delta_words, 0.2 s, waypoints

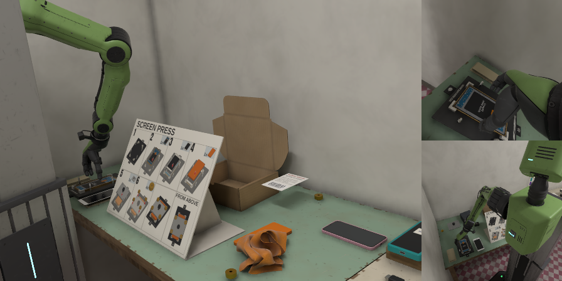R -468 477 1471, -1 100 -9, -63 6 78, 76, tips 15 1 124, 23 92 125, 6 93 125, -10 40 66. Base. Camera 528, -3 26 97, 99 10 0

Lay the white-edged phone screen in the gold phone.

R up 17 near 1 tipnear 2 tipright 1 close 1t500500500i500500500m500498500r500500500 B500500500
